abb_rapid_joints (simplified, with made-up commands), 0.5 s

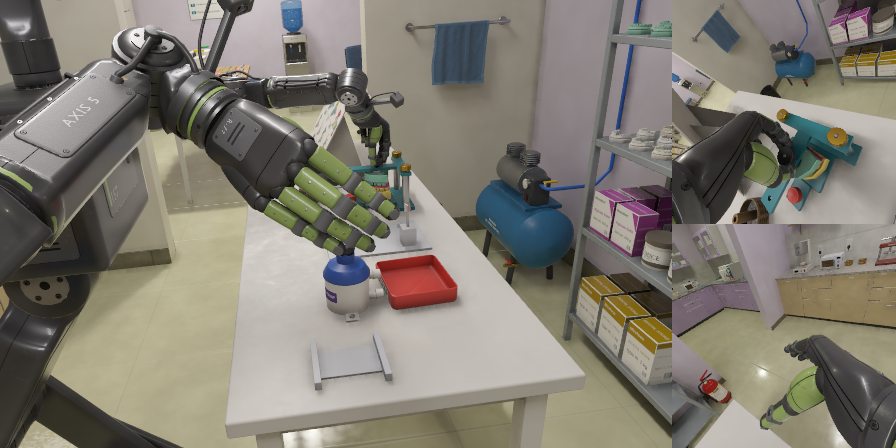R joints 93 80 -62 142 55 -106 141, 418 -344 328, 73 18 -66, 24 -97 0, 96, tips 15 -12 123, 21 106 124, 4 106 125, -13 107 122, -28 104 102. L joints 80 52 -77 79 46 -88 80, 593 427 121, -1 1 -100, -58 -82 0, 24, tips 13 -25 125, 24 -62 125, 8 -67 126, -10 -40 66, -21 -39 60. Torso joints 435. Base. Camera 355 -784 497, 9 91 -41, 99 -13 -6
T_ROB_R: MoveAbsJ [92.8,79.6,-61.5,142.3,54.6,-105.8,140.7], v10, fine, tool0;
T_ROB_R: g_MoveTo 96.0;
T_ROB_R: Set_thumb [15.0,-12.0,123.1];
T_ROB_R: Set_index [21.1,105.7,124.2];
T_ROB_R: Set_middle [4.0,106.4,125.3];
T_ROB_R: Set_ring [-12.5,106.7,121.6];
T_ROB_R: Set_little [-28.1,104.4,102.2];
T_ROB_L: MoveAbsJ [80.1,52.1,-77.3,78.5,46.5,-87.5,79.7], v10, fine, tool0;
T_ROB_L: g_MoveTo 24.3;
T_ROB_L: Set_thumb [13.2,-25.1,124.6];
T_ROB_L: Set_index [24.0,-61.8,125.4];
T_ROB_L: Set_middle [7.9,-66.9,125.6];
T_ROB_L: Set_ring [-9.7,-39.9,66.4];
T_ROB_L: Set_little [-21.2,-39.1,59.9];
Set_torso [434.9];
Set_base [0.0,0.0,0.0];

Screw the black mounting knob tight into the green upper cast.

T_ROB_R: Set_thumb [14.9,-12.0,123.1];
T_ROB_R: Set_index [21.1,105.6,124.2];
T_ROB_R: Set_ring [-12.6,106.7,121.6];
T_ROB_L: MoveAbsJ [80.1,52.2,-77.3,78.7,46.5,-87.5,79.7], v10, fine, tool0;
T_ROB_L: g_MoveTo 8.3;
T_ROB_L: Set_thumb [8.8,-26.2,124.0];
T_ROB_L: Set_index [29.8,-59.3,125.0];
T_ROB_L: Set_middle [12.7,-67.9,124.3];
T_ROB_L: Set_ring [-9.7,-40.0,65.6];
T_ROB_L: Set_little [-21.0,-39.1,60.0];
Set_base [0.0,-0.1,0.0];
